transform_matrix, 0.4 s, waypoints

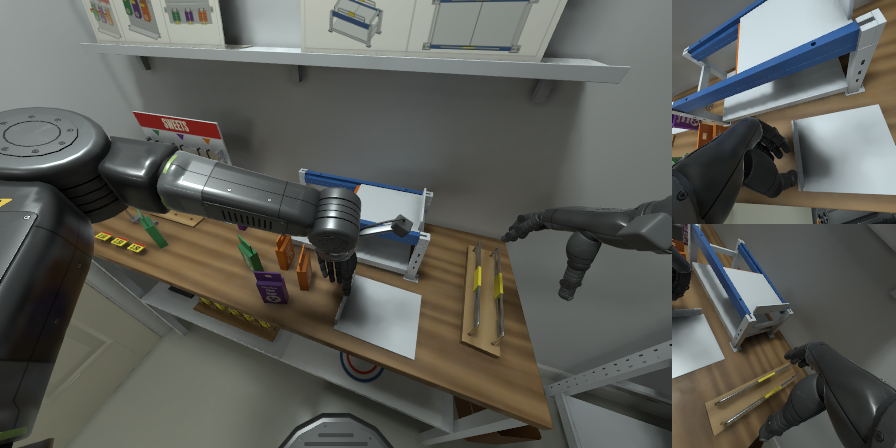R 361 -338 217, 0 1 -100, 99 17 0, 96, tips 15 -12 123, 21 106 124, 4 106 125, -13 107 122, -28 104 102. L 396 -23 95, -32 -6 -94, -94 -6 33, 26, tips 15 -26 124, 21 -68 126, 4 -67 125, -13 -68 122, -28 -70 110. Base. Head 0 37. Camera 129 -3 521, 73 0 -68, 0 -100 0
right matrix: -0.167 0.986 0.002 0.361 0.986 0.167 0.006 -0.338 0.005 0.003 -1.000 0.217; gripper: 0.096; thumb: 0.015 -0.012 0.123; index: 0.021 0.106 0.124; middle: 0.004 0.106 0.125; ring: -0.013 0.107 0.122; little: -0.028 0.104 0.102
left matrix: 0.077 -0.943 -0.323 0.396 -0.996 -0.060 -0.062 -0.023 0.039 0.327 -0.944 0.095; gripper: 0.026; thumb: 0.015 -0.026 0.124; index: 0.021 -0.068 0.126; middle: 0.004 -0.067 0.125; ring: -0.013 -0.068 0.122; little: -0.028 -0.070 0.110
base: 0.000 0.000 0.000
head: 0.000 0.650

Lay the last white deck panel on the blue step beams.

right matrix: -0.261 0.965 0.001 0.354 0.965 0.261 -0.002 -0.349 -0.002 0.001 -1.000 0.213
left matrix: 0.559 -0.801 -0.215 0.403 -0.822 -0.502 -0.270 -0.024 0.108 0.328 -0.939 0.095; index: 0.020 -0.068 0.126; middle: 0.004 -0.067 0.126
head: 0.000 0.649
